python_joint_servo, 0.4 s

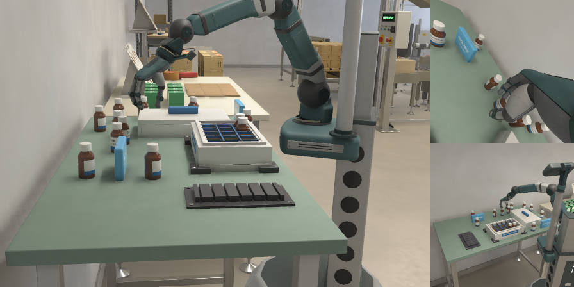R joints -45 23 86 34 0, 492 455 129, -1 -1 -100, 70 71 -1, 37, tips 15 21 125, 21 72 126, 4 73 126. Torso joints 492. Base. Camera -110 1777 393, 28 -93 -26, -96 -29 2
arm.servo_j([-0.788, 0.407, 1.504, 0.594, -0.001])
arm.gripper.move(0.037)
arm.move_thumb(0.015, 0.021, 0.125)
arm.move_index(0.021, 0.072, 0.126)
arm.move_middle(0.004, 0.073, 0.126)
torso.move(0.492)
base.move(0.000, 0.000, 0.000)

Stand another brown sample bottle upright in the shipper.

arm.servo_j([-0.708, 0.600, 1.238, 0.657, 0.008])
